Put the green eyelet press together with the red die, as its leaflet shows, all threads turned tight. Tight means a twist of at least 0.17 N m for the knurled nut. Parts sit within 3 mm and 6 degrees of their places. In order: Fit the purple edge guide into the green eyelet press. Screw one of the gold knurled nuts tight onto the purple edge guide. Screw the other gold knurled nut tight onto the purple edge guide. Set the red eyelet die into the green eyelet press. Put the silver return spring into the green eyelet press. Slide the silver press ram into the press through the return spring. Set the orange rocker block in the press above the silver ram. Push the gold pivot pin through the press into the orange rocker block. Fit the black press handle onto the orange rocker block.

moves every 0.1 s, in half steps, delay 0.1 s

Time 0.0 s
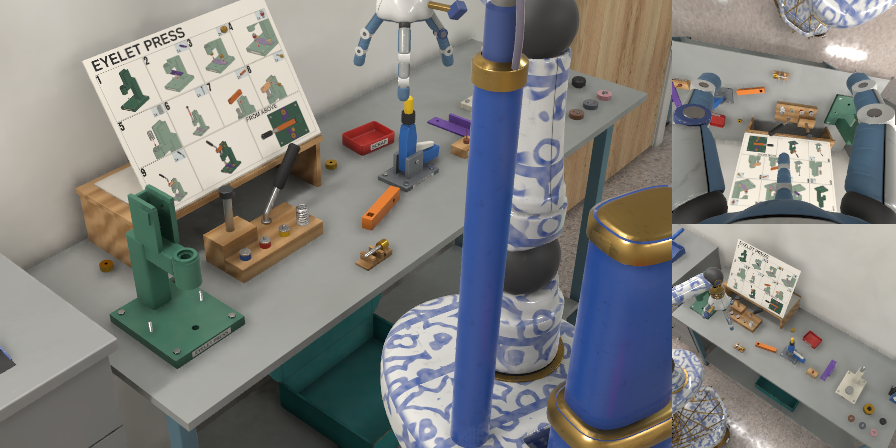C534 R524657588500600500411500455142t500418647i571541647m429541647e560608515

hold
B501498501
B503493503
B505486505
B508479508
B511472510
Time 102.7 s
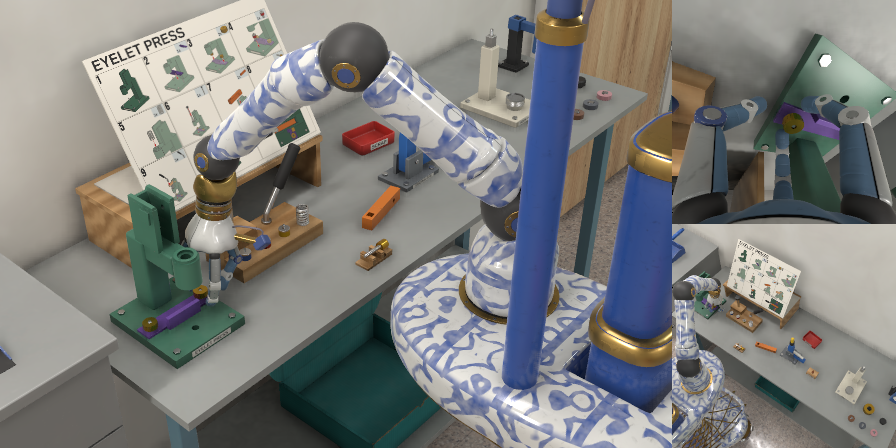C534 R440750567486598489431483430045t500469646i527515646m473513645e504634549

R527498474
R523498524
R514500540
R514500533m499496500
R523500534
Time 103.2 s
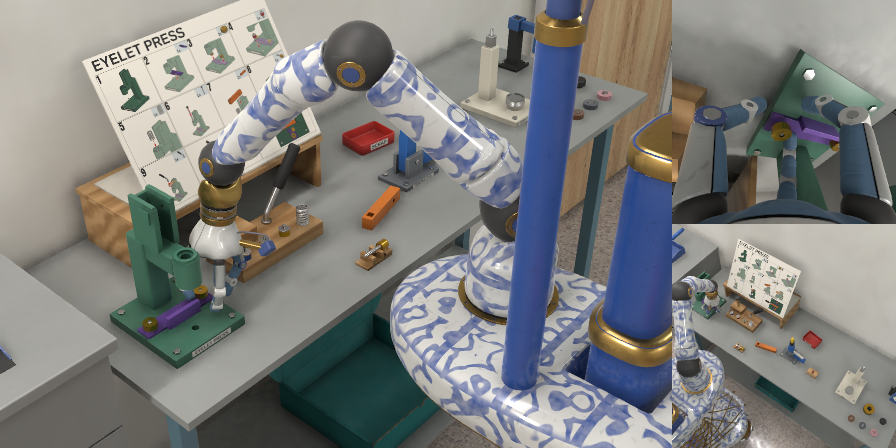C534 R442750564486598489431482429050t500469646i527515646m473526647e506632547

R528500539m503488498
R498500520m508486497
R460498495m507489497
R459500487m501497500
R483500495m499501501
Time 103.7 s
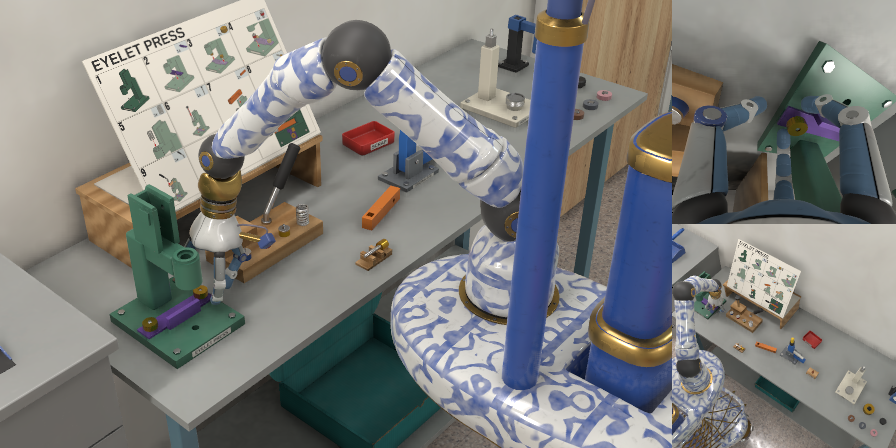C534 R440750568486598489431483430044t500469646i527515646m475513645e505633549

hold
hold
Rm499501500
hold
R500500494
R504500463
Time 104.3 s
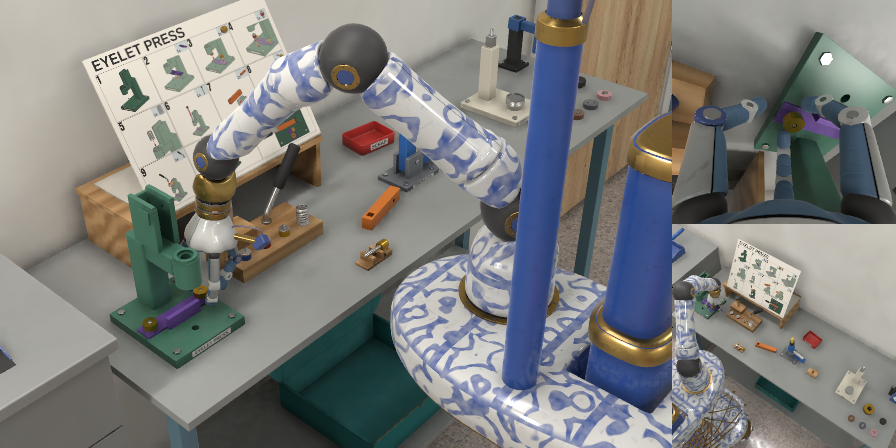C534 R440750568486598489431483430045t500469646i527515646m473515646e504634549

R507500436
R514498468
R518498521
R515500542m501500500
R512500534m500496500
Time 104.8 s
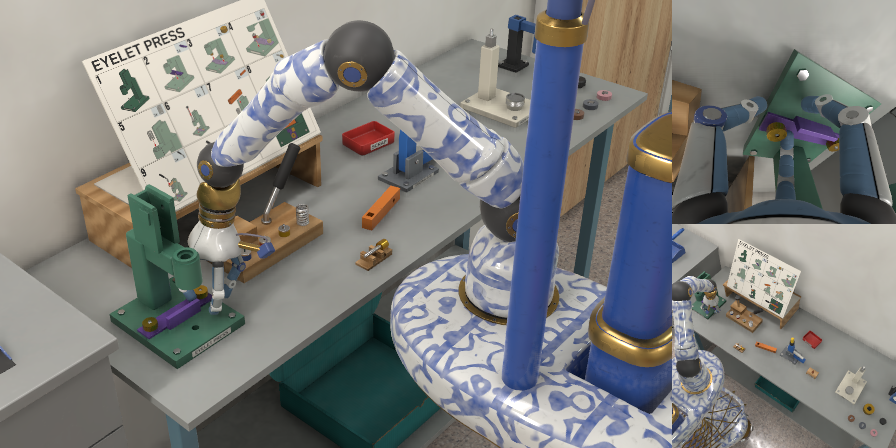C534 R442750563486598489431482430048t500469646i527515646m474523647e506632546

R523500534m501489499e505496509
R525500536m504487498e505494509
R486500514500502500500m508487497
R442498484
R459502449m501501500
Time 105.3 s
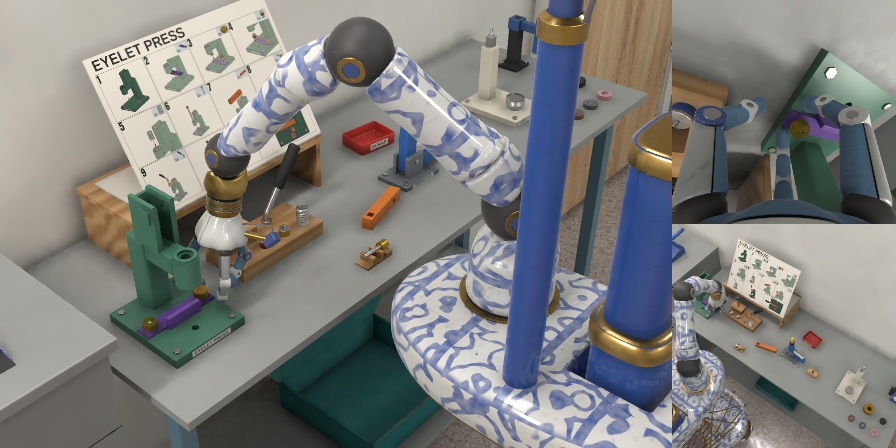C534 R442750569486598489431482430045t500469646i527515646m474513646e506632549

R505500435m499503501
R529498473
R524498521
R514500540
R512500534m499496500
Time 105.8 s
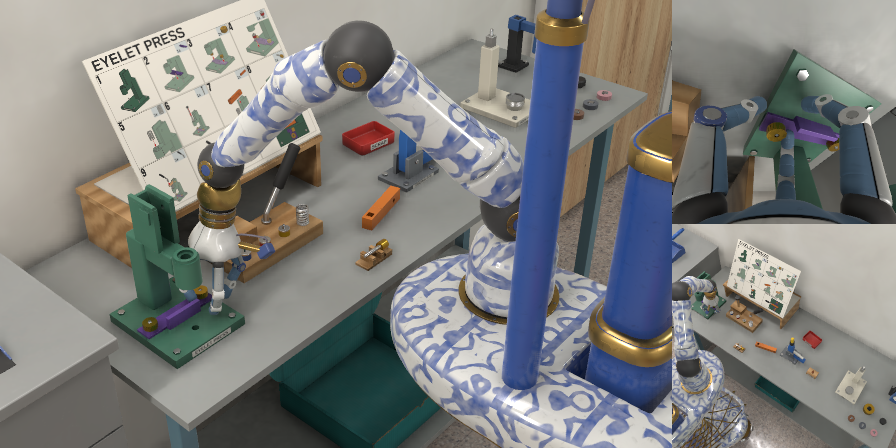C534 R442750563486598489431482430048t500469646i527515646m475523647e506632546

R521500535
R526500538m503488498
R488500515m507487497
R443498484m505491498
R459502449m501498500e481516464
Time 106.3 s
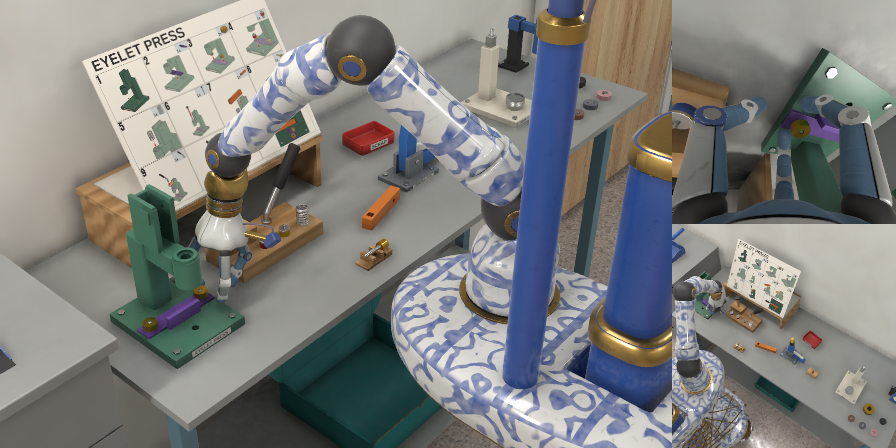C534 R442750569486598489431482430045t500469646i527515646m474515646e506632550

R503500435m499501501
R528498471m499503501
R524498521
R514500540
R512500534m499496499
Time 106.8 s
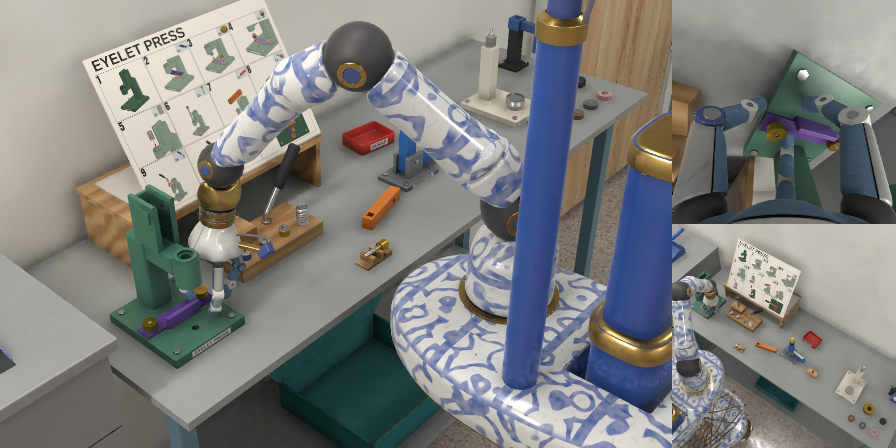C534 R442750563486598489431482430048t500469646i527515646m475523647e506632546

R523500536m499490499
R526500538m503487498
R486500515m508488497
R441498483m504495499
R458502447m501500500
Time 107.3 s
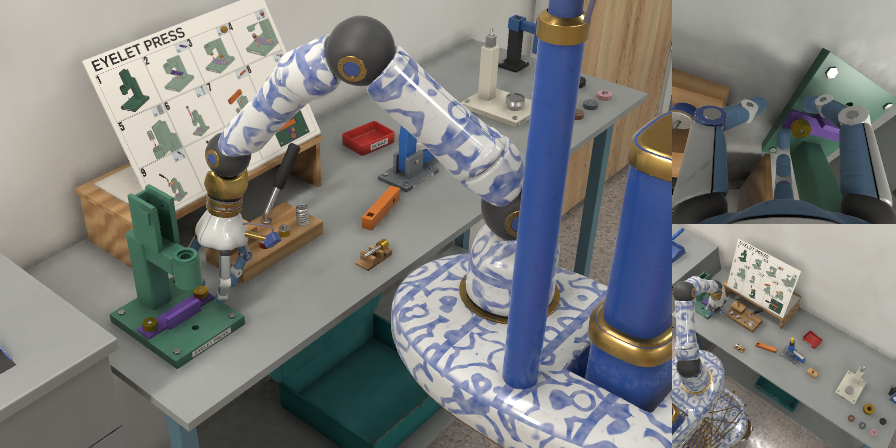C534 R444750569485598489431482430046t500469646i527515646m473515646e506632550

R505500435m499502501
R529498473
R525500523e509492507
R514500540
R512500534m499496500
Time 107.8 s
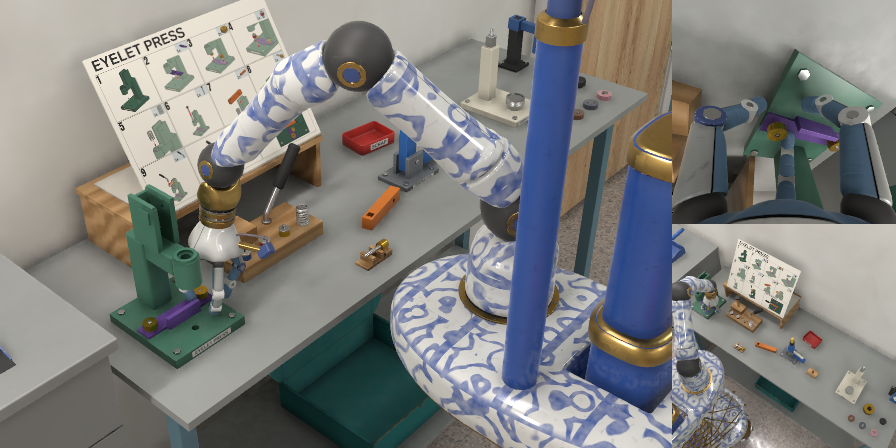C534 R442750562486598489431482430047t500469646i527515646m475521647e506632546

R523500536m501492499
R526500538m504489498
R486500514m508488497
R441498483m504492498
R461502448m500498500
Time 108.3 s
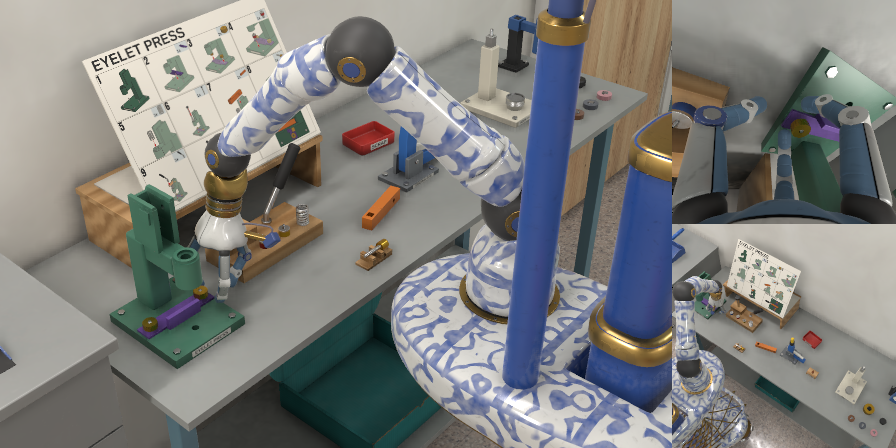C534 R442750569486598489431482430045t500469646i527515646m474515646e506632550

R505500435m499501501
R529498473m499502501
R524500521
R514500540
R512500534m499496500
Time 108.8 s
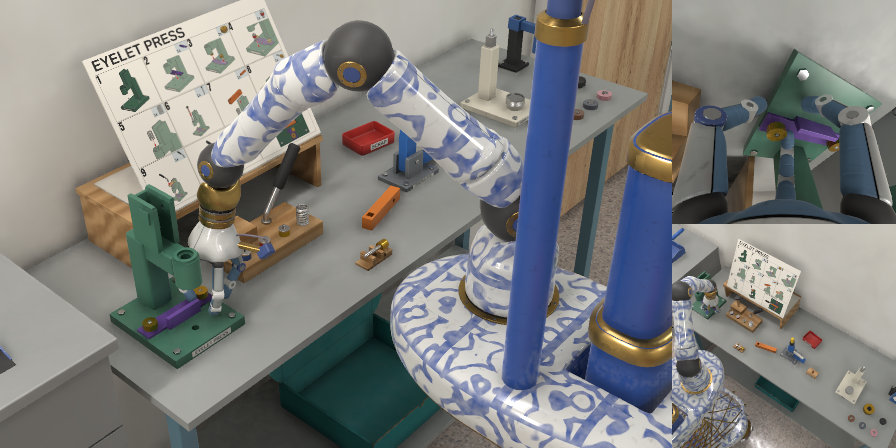C534 R442750563486598489431482430048t500469646i527515646m475523647e506632546

R521500537m499490499
R526500538m503487498
R486500515m507488497e489512498
R442498484m504495499
R458502447m501500500
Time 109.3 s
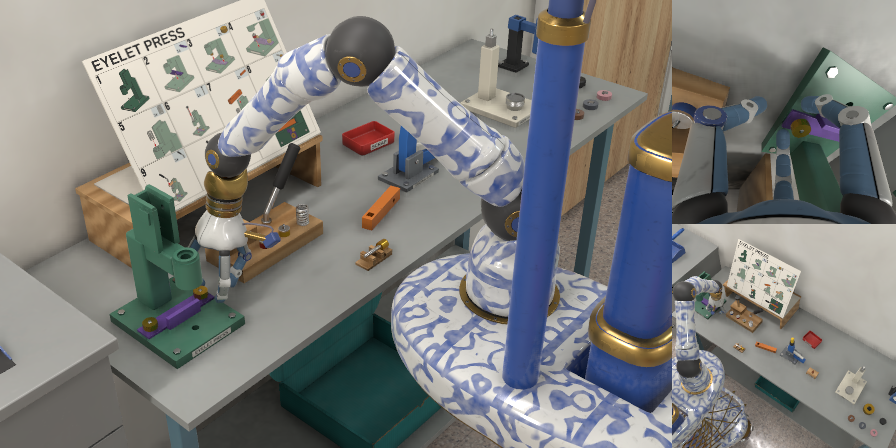C534 R442750569486598489431482430045t500469646i527515646m473514646e506632550

R505500435m499502501
R529496473
R525500523
R514502540
R507500532m499496499
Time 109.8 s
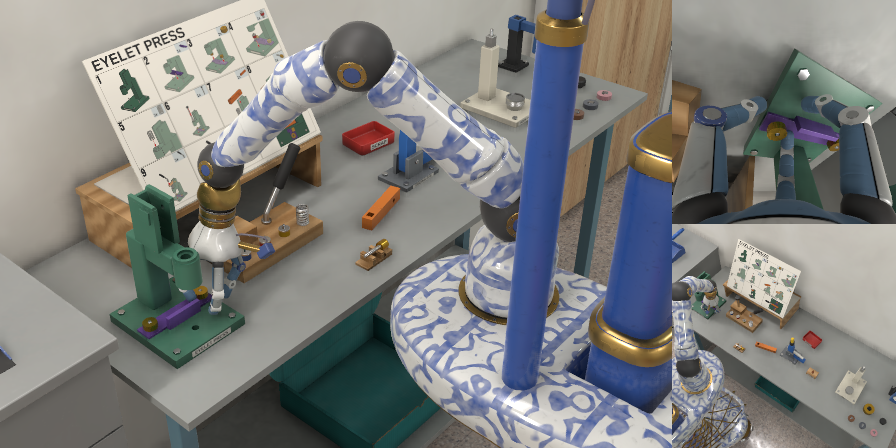C534 R442750563485598489431482430048t500469646i527515646m474523647e506632546

R494500525m501490499
R481500524m503488498
R482498515m504490498
R491498505m502498500
Rm500502500
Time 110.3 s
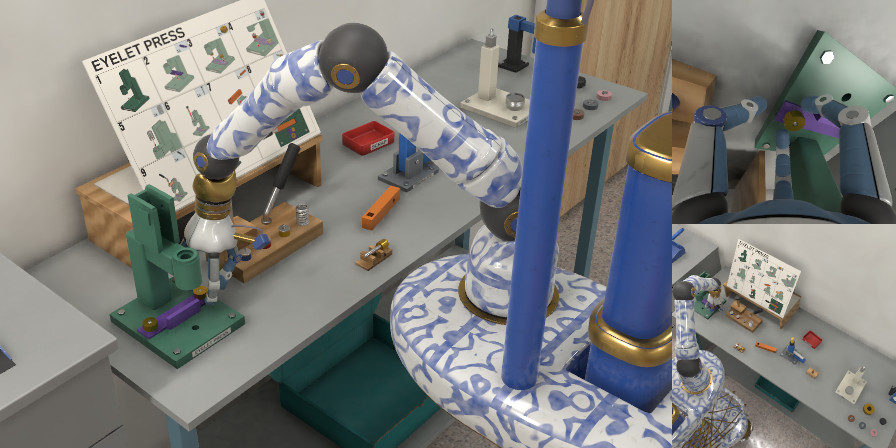C534 R439750568486598489431483430045t500469646i527515646m473513646e504634549

Rm500503501
hold
hold
R505500460
R510500431
R515500463
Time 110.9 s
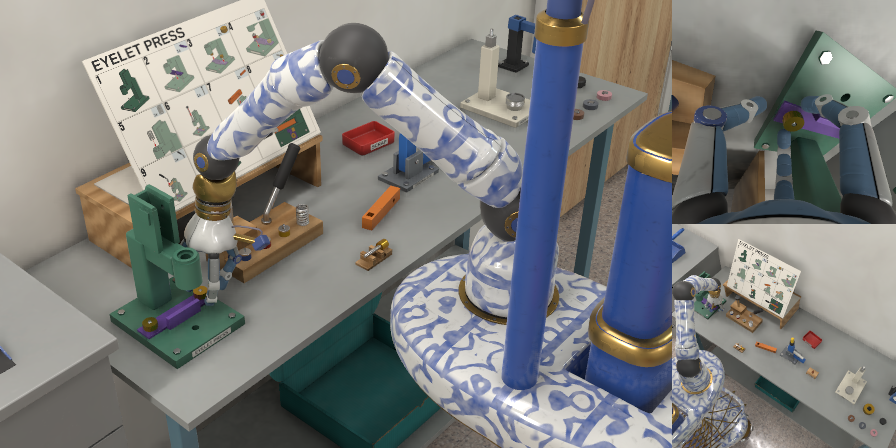C534 R440750566486598489431482430046t500469646i527515646m473516647e505634548

R517500519e503496503
R515500542e500500513
R512500534m499496499e501500515
R521500537m500492499
R526500538m503488498
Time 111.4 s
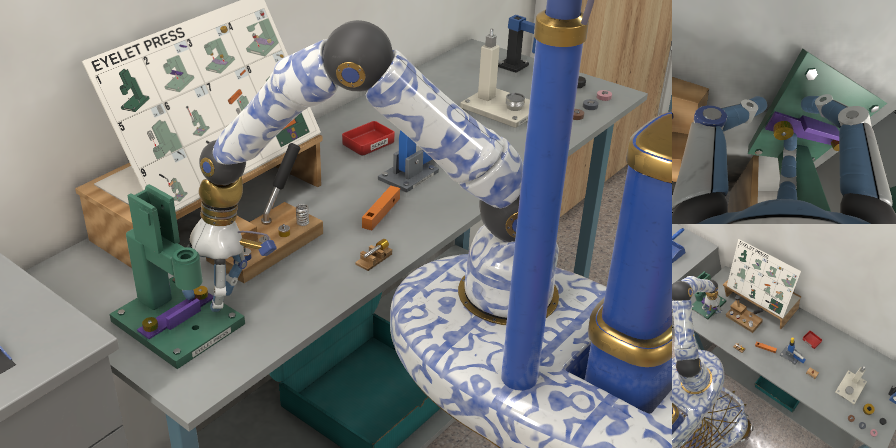C534 R442750564486598489431482430051t500469646i527515646m472527648e506632547

R488500515m507487497
R443498484m505490498
R459500449m500498500
R503500435m499501501
R526498472m499503501
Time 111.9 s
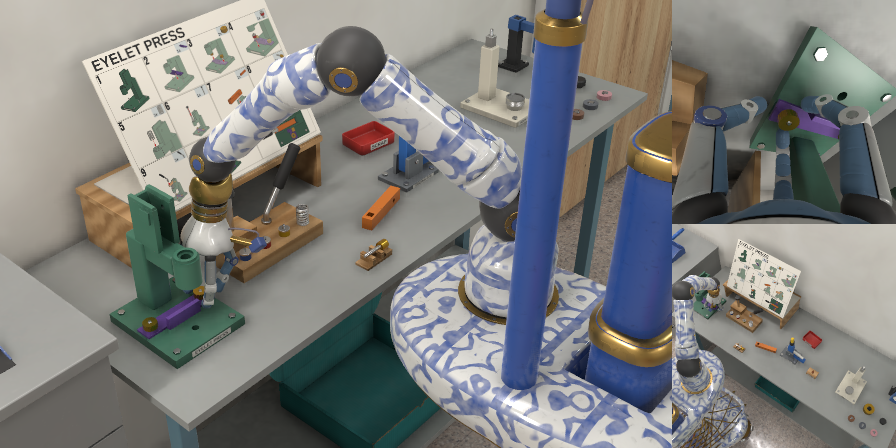C534 R438750564486598489431483430044t500469646i527515646m474512646e504634547

R524500521
R516500539
R512500534m499496500
R521500537m500490499
R526500538m503487498
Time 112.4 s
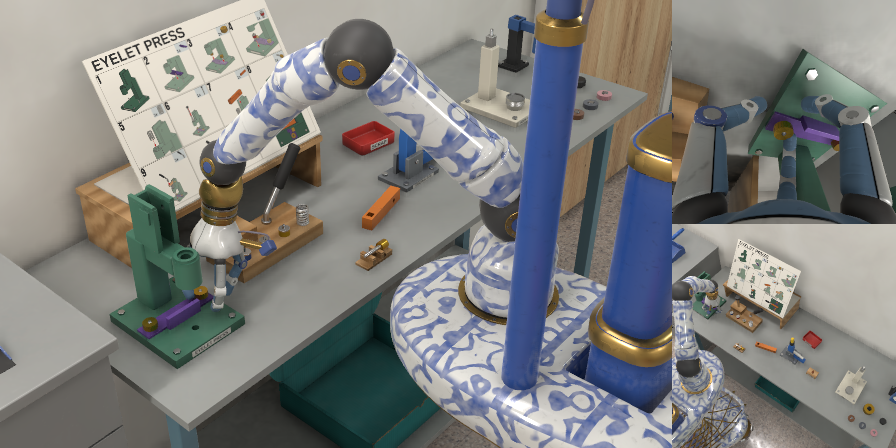C534 R442750564485598489431482430051t500469646i527515646m471526648e506632548

R488500515m507486497
R442498484m504494498e469530479
R459502449m501500500e480516462
R504500433m500503501
R529496473
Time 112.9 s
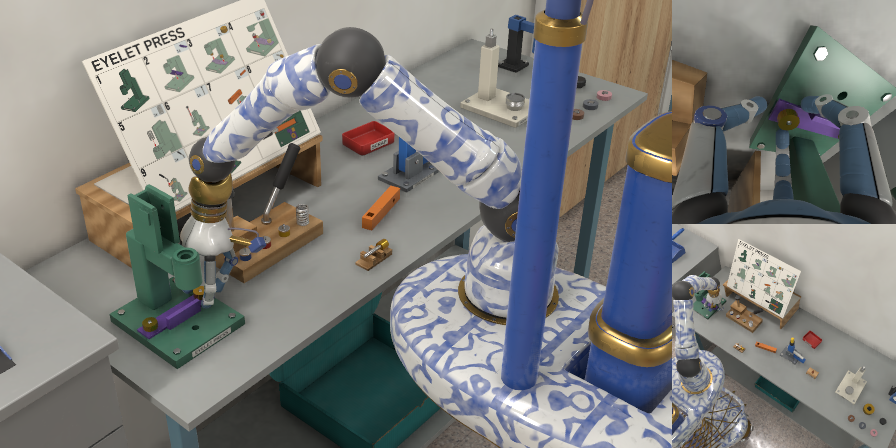C534 R438750566486598489431483430044t500469646i527515646m474513645e503635546

R523500524
R515502542
R512500534m499497500
R523500534m500492499
R525500536m503489498
